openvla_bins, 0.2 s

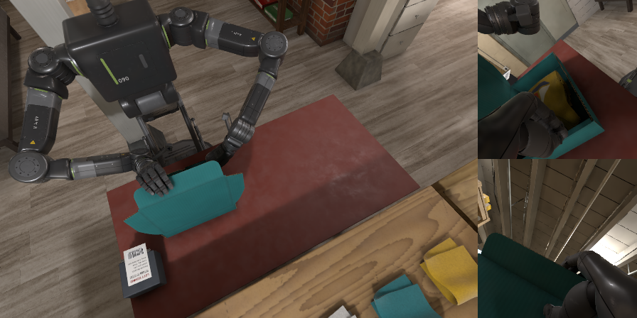R -199 91 701, 65 71 -28, 5 -41 -91, 40, tips 15 22 124, 21 78 124, 3 75 125, -12 68 121, -27 80 108. L -82 29 962, 5 49 87, 90 -39 17, 0, tips 12 -45 123, 22 -45 123, 3 -48 124, -13 -47 122, -27 -49 110. Base. Camera 932, -5 -48 -88

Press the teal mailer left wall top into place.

127 128 133 132 130 132 124 128 128 128 128 128 129 128 128 128 127 128 127 128 131 127 128 128 128 128 128 128 0 128 133 130 128 126 129 128 127 129 128 128 128 128 128 128 128 128 128
